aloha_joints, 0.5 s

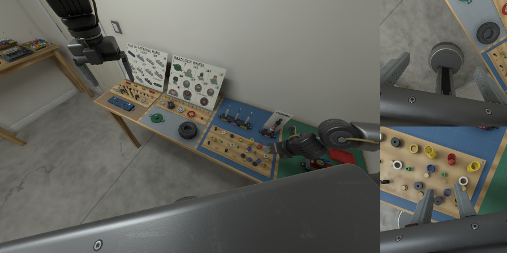R joints 97 91 -134 136 -43 -40 -54, 315 -464 135, 37 -4 -93, -14 -99 -1, 36. L joints 130 16 -117 87 -78 39 157, 550 169 460, 0 0 -100, 0 -100 0, 110. Torso joints 903. Base. Camera 121 -14 722, 57 -11 -81, -20 -98 0
[2.264, 0.274, -2.045, 1.526, -1.354, 0.675, 2.735, 1.00, 1.702, 1.591, -2.342, 2.377, -0.748, -0.698, -0.946, 0.32, 0.903, 0.000, 0.000, 0.000]

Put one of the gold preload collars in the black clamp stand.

[2.263, 0.275, -2.044, 1.527, -1.353, 0.674, 2.736, 1.00, 1.249, 1.565, -2.465, 2.239, 0.124, -0.704, -1.564, 0.32, 0.903, 0.000, 0.000, 0.001]
